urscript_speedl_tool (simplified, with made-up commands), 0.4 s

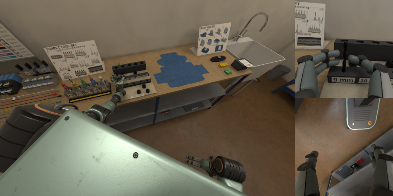R 307 690 -18, 0 100 1, -91 0 42, 126, tips 0 -75 146, 12 74 147, -12 74 147. L -285 661 693, -28 5 96, 96 0 28, 18, tips 0 18 129, 12 -17 130, -12 -17 131. Base. Head 24 57. Camera 737, 0 84 55, 100 0 0

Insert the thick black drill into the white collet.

right: speedl(in_tool([0.000, 0.000, 0.000, 0.00, 0.00, 0.00]), a=5)
right: rq_move(0)
right: set_thumb([0.000, 0.000, 0.000])
right: set_index([0.000, 0.000, 0.000])
right: set_middle([0.000, 0.000, 0.000])
left: speedl(in_tool([0.000, 0.000, 0.000, 0.00, 0.00, 0.00]), a=5)
left: rq_move(248)
left: set_thumb([0.000, -0.019, 0.000])
left: set_index([0.000, 0.021, 0.000])
left: set_middle([0.000, 0.019, 0.000])
set_base([0.000, 0.000, 0.000])
set_head([0.00, 0.00])
